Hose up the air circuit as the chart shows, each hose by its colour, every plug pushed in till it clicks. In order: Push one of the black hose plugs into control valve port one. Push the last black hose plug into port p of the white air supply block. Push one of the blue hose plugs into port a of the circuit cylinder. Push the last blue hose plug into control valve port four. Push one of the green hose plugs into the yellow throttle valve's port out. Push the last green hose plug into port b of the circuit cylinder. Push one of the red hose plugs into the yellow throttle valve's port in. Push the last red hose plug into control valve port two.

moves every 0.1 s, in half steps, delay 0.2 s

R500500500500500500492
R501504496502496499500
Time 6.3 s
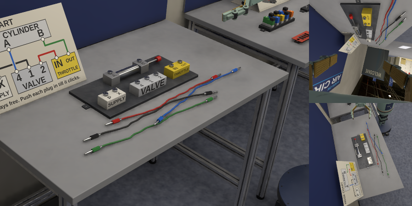C531 R566673713418525448555510417176e647535750

R499510490502488501475
R498518478507474502500
R498526469511460503474
R500528463514450505500
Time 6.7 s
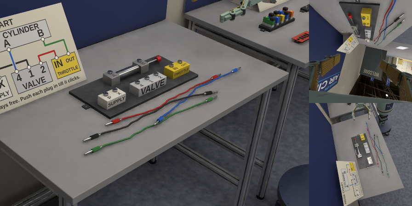C531 R566674711421525444560512421152e646535751

R501530465514444507478
R499532467516442506500
R502530468516442504481
R500528469516444504500
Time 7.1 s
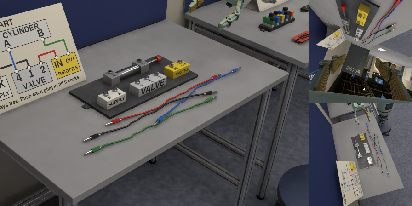C531 R566680703444529422583522448119e641541754

R500526469516444506482
R500524469516444506500
R500524471516446506483
R500524471516446506500
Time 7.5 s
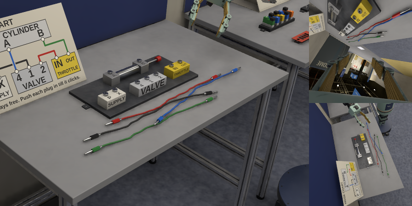C531 R566686697478537410595529489092e632547753

R500524471516446506483
R500524471516446506500
R501524473514446507492
R501524473514446507500
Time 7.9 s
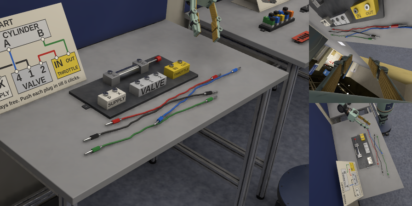C531 R566691692513548413590531530066e622554744

R500524471516444506500
R500524471516444506500
R500524471516444506500
R501524473516444504500
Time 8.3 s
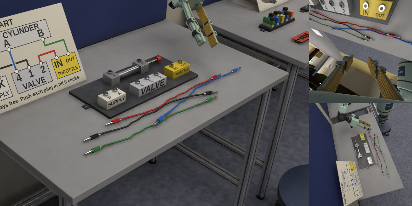C531 R566695686542558430569530566062e612561731

R502524468516444506500
R500526469516444506500
R502526470516444506500
R500530471516444506500
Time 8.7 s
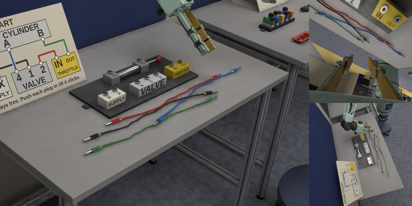C531 R566701681562566458536523590062e604568713

R502530470516444506500
R502532468516442506500
R501536467518442506500
R499538467518444506500
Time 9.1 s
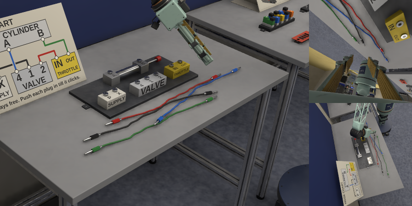C531 R565706676569572492497514599062e600574693

R500542469517446508500
R501542473512458505500
R504538476
R501528487503494503500
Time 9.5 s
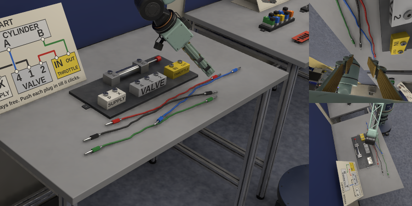C531 R565715669563573526460502592062e601578672

R503512495
R503500497499500502500
hold
R500500500498500501482
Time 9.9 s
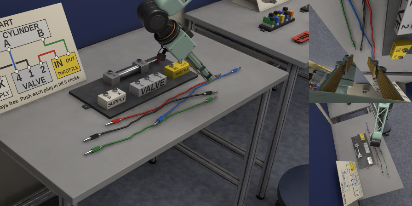C531 R565719667561573531455499589062e601582665

R504508501
R509518504500498500466
R518534506500494500500
R523550510500492500500
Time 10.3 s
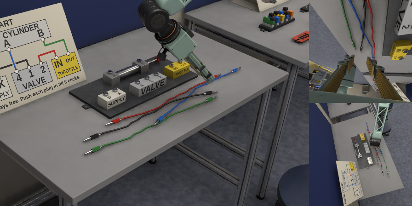C531 R566720667561573531455500589046e601581665

R523556508498494501500
R516554506498496501500
R507542502
R502534499
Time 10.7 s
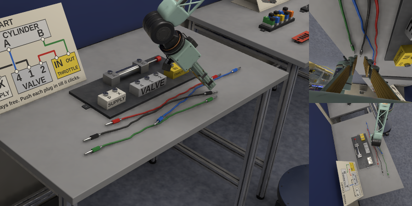C531 R570730669560573533451501587028e600584663

R502522499
R500514500
R500508500
hold
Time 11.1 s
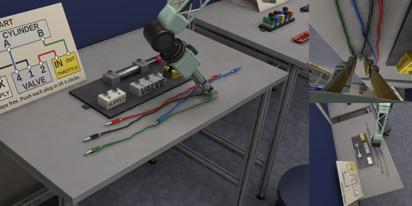C531 R571736669560573533450501587028e598588663

R500500500500500500472
R500500500
hold
hold
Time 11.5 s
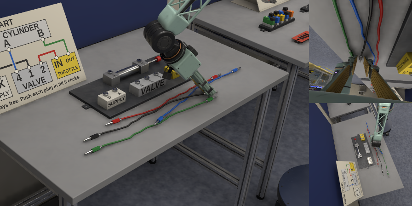C531 R571737669559573533450501587028e597588663

hold
hold
hold
hold
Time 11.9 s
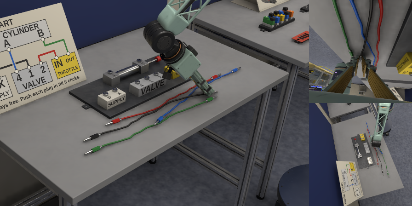C531 R571737669559573533450501587012e597588663

R500484500
R500466500503500503500
R496448499512500515500
R491440498526500528500
R482442496536502540500
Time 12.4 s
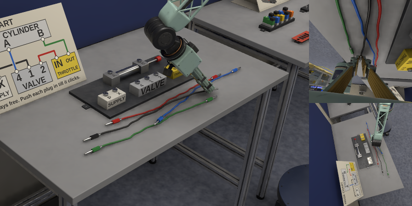C531 R571733669558574534451498587012e599586663

R476450494538502548500
R469458492534502551500
R464464491531502554500
R460468490528504557500
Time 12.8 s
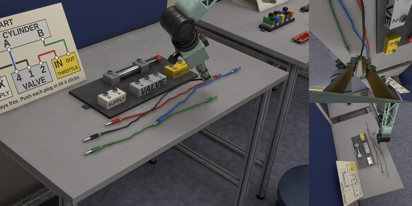C531 R567722668538578550459466584012e610572656

R460472488522504558500
R457474487514504560500
R455478487508504562500
R453480488502506562500
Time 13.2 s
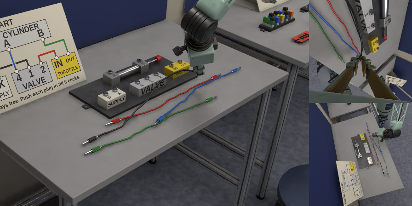C531 R559715666509577563481439577012e620563648

R453482486498506561500
R453480486491506558500
R455480485484506556500
R453482488477508552500
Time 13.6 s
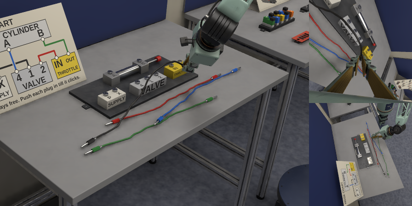C531 R549711664481574565513437576012e628556644

R451482488472510549500
R445482490467512546500
R442482493464512545500
R438486502459514542500
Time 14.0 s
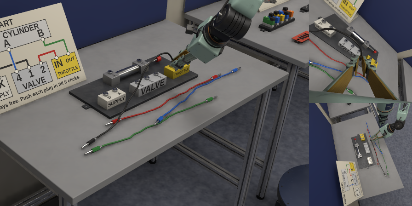C531 R539707662459572556539458582012e633550646

R430496510458514536500
R428516526469510525500
R433536535481506515500
R454544529
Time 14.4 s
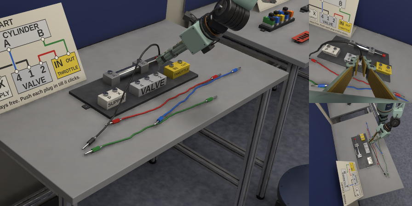C531 R526705663445572542555493583012e633546653

R481538513
R496522501
hold
R500502500
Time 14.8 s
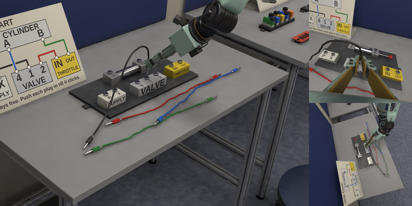C531 R518713667443572540557500583012e625552657

hold
hold
hold
hold
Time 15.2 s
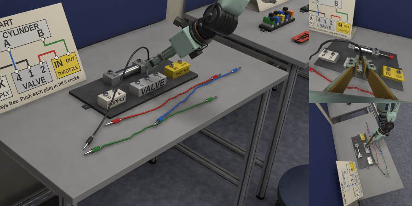C531 R518714667442572539556500583012e625553657

R500504500
R500510500
R500512500
R500510500
R502510499
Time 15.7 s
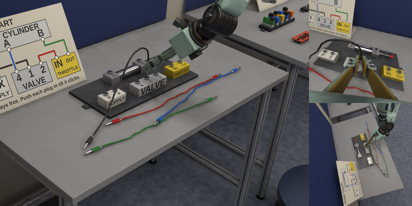C531 R518715667442572540556500583012e624554657

R500510500
R500512500
R501512502
R501512502
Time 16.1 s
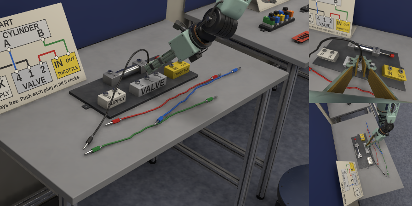C531 R518717667442571539556500583012e623555656

R501510502
R501512502
R500516500
R501516502
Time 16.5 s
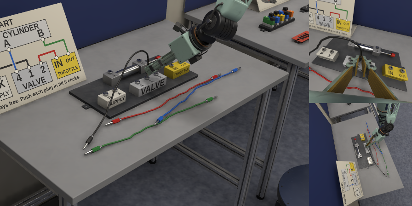C531 R518719667442571539556500583012e622556656

R501514502
R501516502
R499518502
R499520502
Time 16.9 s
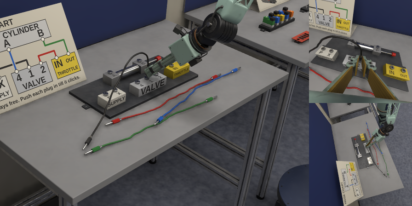C531 R518721667441571539556500583012e621558655

R501518502
R501520502
R500520500
hold
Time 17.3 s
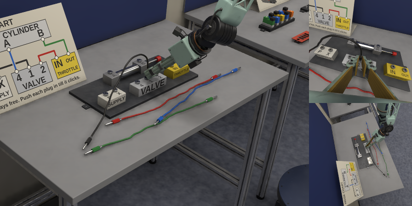C531 R518723667442571540556500583012e620559655

R500502500500500500500
R500502500499500498500
hold
hold
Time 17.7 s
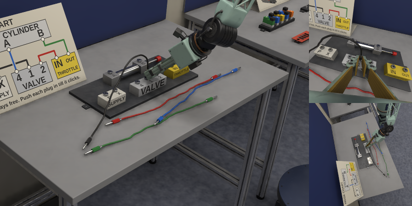C531 R518723667441570540556500583012e620560654

R500502500
hold
hold
R500502500498500499500
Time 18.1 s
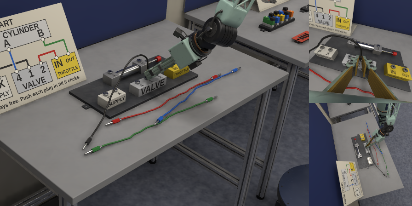C531 R518723667441571540556500583012e620560654

R500500500
R500498500499500498515
hold
hold
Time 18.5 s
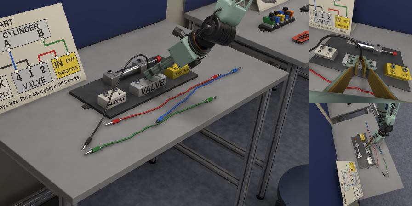C531 R518723667443572539557500582012e620559655

hold
hold
hold
hold
R500500500
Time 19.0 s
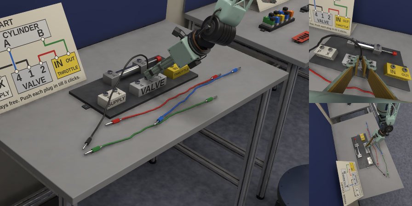C531 R518723667442571540556500583012e620559655

R502500499
R509490494
R521474486498500501500
R540450473496504499500
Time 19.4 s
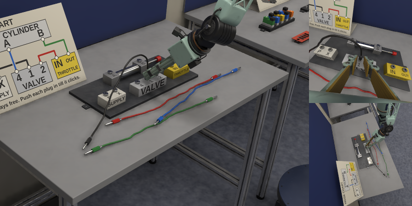C531 R518723667442571540557500583027e620559655

R553434465493508496500
R550428454483514492500
R534434448475520490500
R501454444470524487500
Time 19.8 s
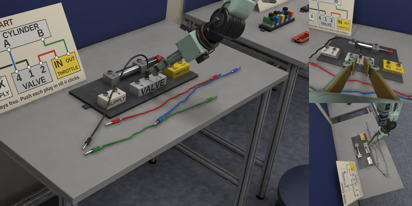C531 R526714662443573539558502581027e628551654

R471474437470524487500
R450492437470524487500
R447494440468524488500
R445496442464524489500
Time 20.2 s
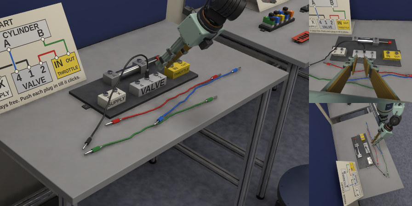C531 R527704651453582532570513570027e635543655

R441498443462524489500
R440498439460526490500
R440500438458528489517
R435500435456530489500
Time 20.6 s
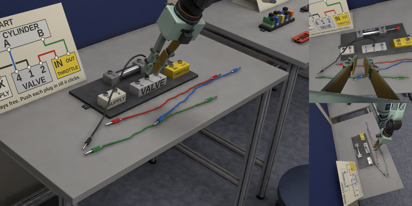C531 R516703639466592520583520552027e629549657

R429498430451532488534
R426500425449534487500
R424502425447534487540
R423506421447534489540
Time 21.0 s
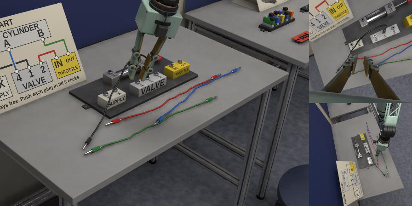C531 R504702625477597500594523525027e618559659

R421512422445534490540
R420520418445536490529
R418530417447536489500
R422544419452530490500
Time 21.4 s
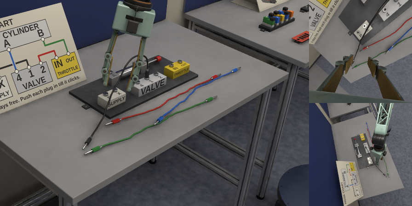C531 R488703609483595474599516493070e606574663

R431560429457526493500
R449560449467520499500
R469548469478510504500
R484528486489504505500
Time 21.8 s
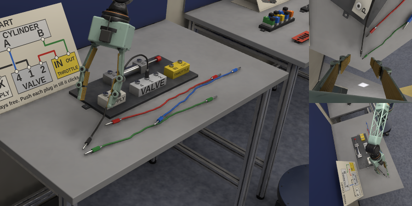C531 R473712594483586452595500468085e593596663

hold
hold
hold
hold
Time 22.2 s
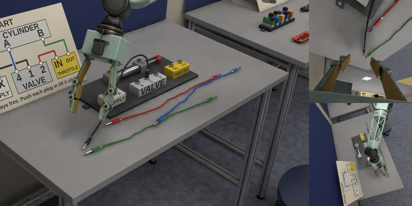C531 R469719589481582445593498464085e590604664

R499500498
hold
R499500498
hold
hold
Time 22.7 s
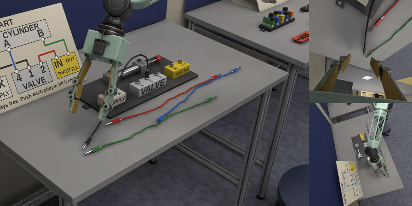C531 R469718589480581445593498463085e590603664

R502510493500498500470
R505524486500494500460
R506544478501490502460
R507556473499486504460
R506558478499488502460
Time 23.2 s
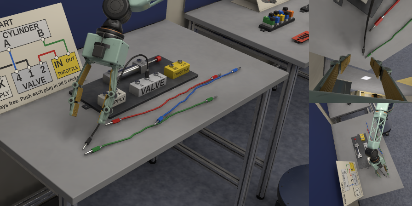C531 R469722587481581445594498466081e590605663

R505552486498494501467
R502540493
R501528498
R500520500501500502500
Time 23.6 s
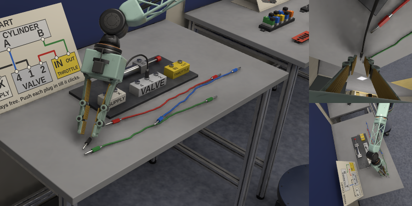C531 R470733583484581443596499473028e587615660

R500510500
hold
R500502500
R500500500500500500472
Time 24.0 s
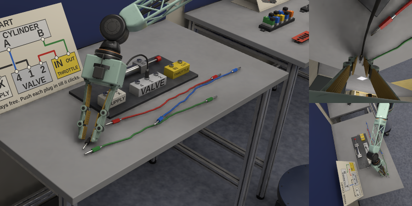C531 R470737583484581443596500473028e587617660

hold
hold
hold
hold
hold
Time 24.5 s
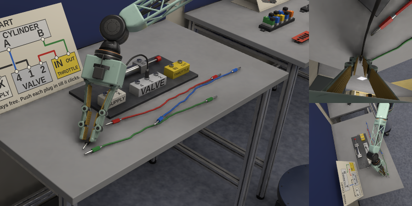C531 R470737583484581443596500473013e587617660

hold
hold
hold
hold
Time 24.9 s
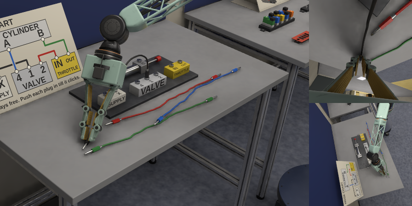C531 R470737583484581443596500473012e587617660

R501500502
hold
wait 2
R500484500
R501466502502498501500
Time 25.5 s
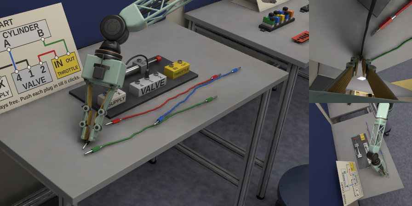C531 R470737583484581443596500473012e587617660

R505440509514490507500
R510428516530480513500
R518430528542472518500
R524442537549468520500
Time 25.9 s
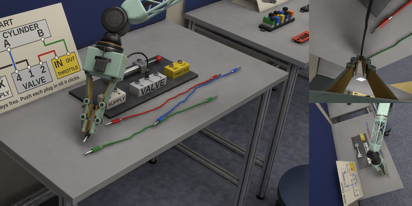C531 R471729585483583446597505477012e588612660

R526458545549468522500
R529468548551468521500
R532476549551468521500
R531480547554468523500
